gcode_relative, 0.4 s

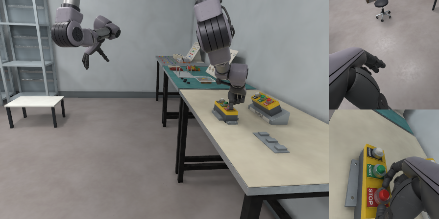R 301 -410 862, 0 0 -100, 100 2 0, 19, tips 15 23 108, 23 70 110, 5 43 74, -11 40 66, -27 38 59. L 251 345 1023, 40 -8 -92, 49 -82 28, 96, tips 15 12 123, 26 -105 124, 5 -106 125, -16 -106 122, -40 -102 103. Base. Camera -776 -497 1211, 87 36 -34, 39 -92 4

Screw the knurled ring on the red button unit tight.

T1 G91 G1 X-1.0 Y-0.8 Z0.2 A-0.1 B-0.1 C-4.2 S5.6
T1 M100 (thumb) 0.0 10.7 0.1
T1 M100 (index) -1.0 -7.8 -0.2
